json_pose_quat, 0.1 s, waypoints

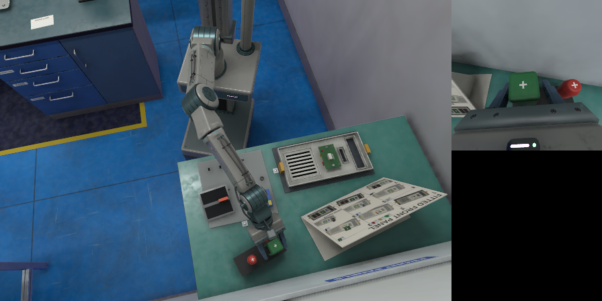R 807 396 166, 55 45 -70, 63 -78 0, 66. Base. Camera 878 271 1176, -36 -10 -93, -19 98 -3
{"arm": {"position": [0.807, 0.396, 0.166], "rotation": [0.130, -0.869, -0.307, -0.365], "gripper": 0.066}, "base": [0.000, 0.000, 0.000]}

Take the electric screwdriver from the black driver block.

{"arm": {"position": [0.807, 0.396, 0.167], "rotation": [0.131, -0.868, -0.308, -0.367]}, "base": [0.000, 0.000, -0.001]}
